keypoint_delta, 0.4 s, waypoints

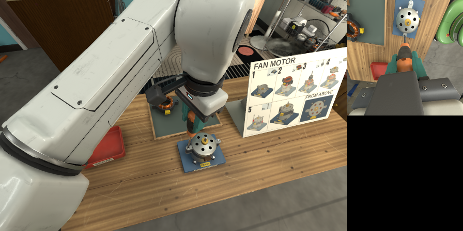R 48 314 197, -2 100 -1, 58 0 -82, 31. Base. Head -12 56. Camera 577, 0 83 56, 100 0 0

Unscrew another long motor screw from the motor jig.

R501501499513501460495501541 E500500
